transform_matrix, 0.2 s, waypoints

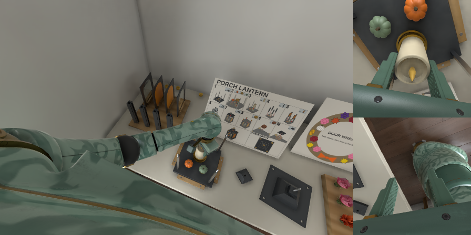R 123 -313 160, 1 -1 -100, -99 12 -1, 48. L 394 35 100, 0 -1 -100, 60 80 -1, 47. Base. Head 24 55. Camera 91 28 755, 52 23 -82, 40 -92 0
right matrix: -0.123 -0.992 0.009 0.123 -0.992 0.123 -0.006 -0.313 0.005 -0.009 -1.000 0.160; gripper: 0.048
left matrix: -0.798 0.602 -0.003 0.394 0.602 0.798 -0.009 0.035 -0.003 -0.009 -1.000 0.100; gripper: 0.047
base: 0.000 0.000 0.000
head: 0.413 0.964

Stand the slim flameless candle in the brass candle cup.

left matrix: -0.798 0.602 -0.003 0.394 0.602 0.798 -0.011 0.036 -0.004 -0.010 -1.000 0.100; gripper: 0.060
head: 0.413 0.962
